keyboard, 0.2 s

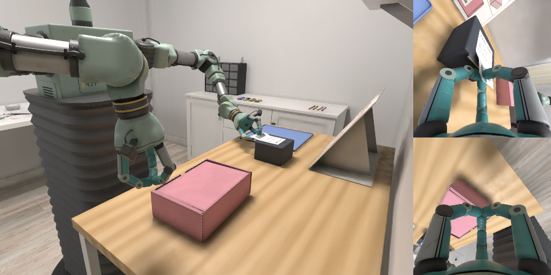R -107 253 436, 15 99 7, -90 11 43, 0, tips 0 -9 132, 7 3 133, -6 3 133. L 218 321 933, 48 28 -83, 23 -95 -19, 0, tips 0 9 133, 5 -3 132, -5 -4 132. Base. Camera 396, 0 33 94, 100 -1 0

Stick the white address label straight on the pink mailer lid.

L> r1 z20
